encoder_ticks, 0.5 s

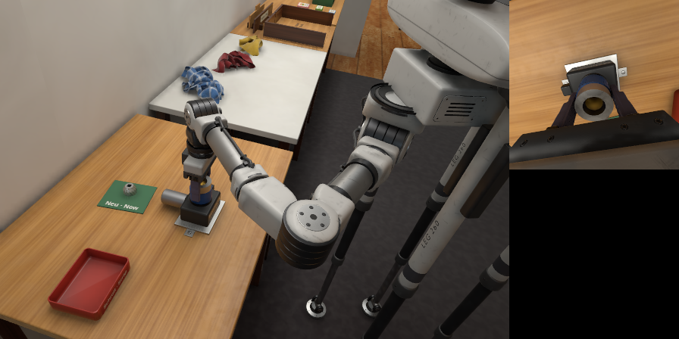R joints -52 87 86 120 -89 -95 134, 658 -57 96, 1 0 -100, 37 93 0, 57. Torso joints 622. Base. Camera 661 617 718, -16 -76 -63, -99 12 10
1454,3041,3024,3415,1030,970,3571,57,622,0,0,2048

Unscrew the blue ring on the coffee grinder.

1453,3042,3024,3415,1030,971,2850,48,622,0,0,2048
